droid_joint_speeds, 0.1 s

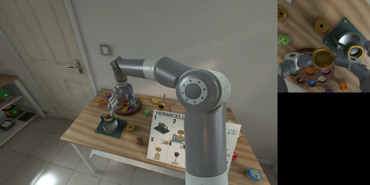R joints -5 30 44 85 -47 88 -97, 525 338 194, -1 -1 -100, -55 84 -1, 41, tips 0 -35 157, 30 95 176, 0 30 160, -30 95 176. Torso joints 623. Base. Camera 25 169 724, 77 12 -62, 15 -99 0

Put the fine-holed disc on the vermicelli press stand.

[-0.49, 0.37, 0.05, -0.37, -0.30, 0.11, -0.52, 0.83, 0.000, 0.000, 0.000, 0.000, 0.000, 0.000, 0.000, 0.000, 0.000, 0.000, 0.000, 0.000, 0.000, 0.000, 0.000, 0.00]
